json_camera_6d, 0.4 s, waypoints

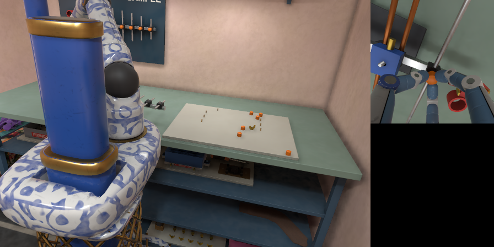R -523 -184 1285, -6 92 38, -91 -21 36, 12, tips 0 -15 145, 12 7 145, -11 7 145. Base. Camera 500, 6 -91 -41
{"arm": {"position": [-0.523, -0.184, 1.285], "rotation": [-0.412, 0.324, -0.852, -0.909, -0.210, 0.359], "gripper": 0.012, "thumb": [0.000, -0.015, 0.145], "index": [0.012, 0.007, 0.145], "middle": [-0.011, 0.007, 0.145]}, "base": [0.000, 0.000, 0.000]}

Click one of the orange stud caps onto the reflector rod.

{"arm": {"position": [-0.522, -0.177, 1.288], "rotation": [-0.412, 0.324, -0.852, -0.909, -0.209, 0.360], "gripper": 0.000, "thumb": [0.000, 0.003, 0.134], "index": [-0.012, -0.007, 0.126], "middle": [0.010, -0.007, 0.128]}, "base": [0.000, 0.000, 0.000]}
